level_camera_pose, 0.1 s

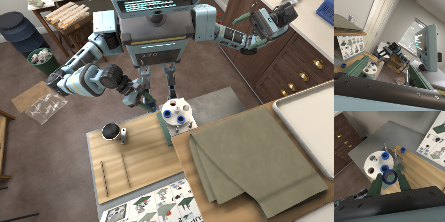R -71 626 356, 67 71 -20, -28 0 -96, 39. L 304 426 567, -88 7 -46, -46 -31 83, 110. Base. Camera 900, 0 89 46, 100 0 0
R482656339567571480472500404039 L576607392412507454454469583110 B500500500

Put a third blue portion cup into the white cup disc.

R496656343570571490487499401035
